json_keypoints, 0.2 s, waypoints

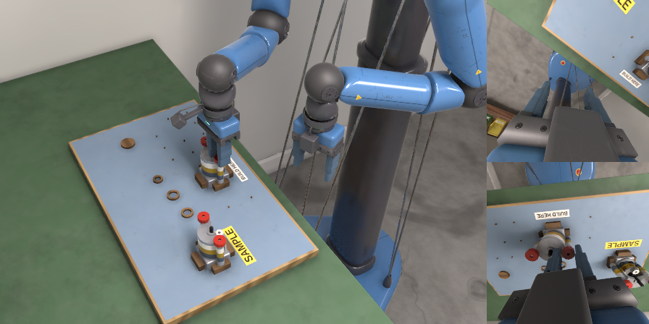R 375 27 125, 1 0 -100, -11 99 0, 28. L 217 169 138, 0 0 -100, 42 -91 0, 67. Base. Camera 779 864 1004, -35 -63 -70, -87 49 0
{"right": {"points": [373.7, 27.0, 244.7, 377.1, 3.3, 124.7, 371.9, 51.5, 124.8]}, "left": {"points": [217.6, 169.5, 257.7, 235.7, 130.0, 137.7, 199.0, 208.9, 137.7]}, "base": [0.0, 0.0, 0.000]}

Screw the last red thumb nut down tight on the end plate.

{"right": {"points": [373.1, 27.3, 244.5, 381.9, 10.0, 124.4, 365.5, 45.8, 124.5]}, "left": {"points": [217.4, 169.4, 257.9, 235.5, 129.9, 137.9, 198.8, 208.8, 138.0]}}
